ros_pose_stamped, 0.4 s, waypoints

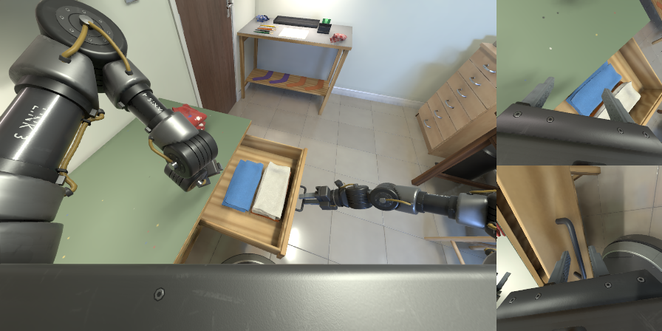R 429 -250 696, 25 70 -67, -23 -63 -74, 35. L 454 149 876, 54 0 -84, 28 -94 18, 90. Base. Head 0 54. Camera 123 0 1383, 58 0 -81, 0 -100 0
right_pose: {position: {x: 0.4285, y: -0.2497, z: 0.6960}, orientation: {x: -0.900, y: 0.159, z: -0.070, w: 0.400}}
right_gripper: {position: 0.0354}
left_pose: {position: {x: 0.4539, y: 0.1486, z: 0.8756}, orientation: {x: 0.945, y: 0.165, z: 0.278, w: 0.049}}
left_gripper: {position: 0.0901}
base: {forward: 0.0000, left: 0.0000, turn_left: 0.000}
head: {pan: 0.001, tilt: 0.951}

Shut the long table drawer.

right_pose: {position: {x: 0.4293, y: -0.2466, z: 0.6921}, orientation: {x: -0.900, y: 0.159, z: -0.070, w: 0.400}}
right_gripper: {position: 0.0004}
base: {forward: 0.0000, left: 0.0000, turn_left: -0.001}
head: {pan: 0.003, tilt: 0.950}
